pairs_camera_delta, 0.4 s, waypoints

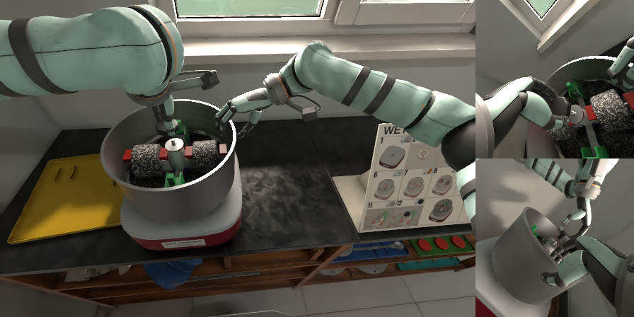R -12 -57 462, -38 66 65, -90 -12 -41, 28, tips 13 19 104, 18 60 105, 3 60 105. L -141 -68 412, -1 66 75, 47 66 -58, 36, tips 13 -15 104, 18 -64 105, 3 -65 105. Base. Camera 563, 1 -66 -75

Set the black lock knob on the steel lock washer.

R: position x=+0 y=+0 z=+0 thumb thumb_x=+0 thumb_y=+0 thumb_z=+0 index index_x=+0 index_y=-1 index_z=+0 middle middle_x=+0 middle_y=+0 middle_z=+0 | L: position x=+0 y=+3 z=+3 rotation rx=-0.1 ry=+0.8 rz=-0.7 grip=-15 thumb thumb_x=+1 thumb_y=-12 thumb_z=-2 index index_x=+0 index_y=+8 index_z=-1 middle middle_x=+0 middle_y=+4 middle_z=-1 | base forward=+0 left=+0 turn_left=+0.0
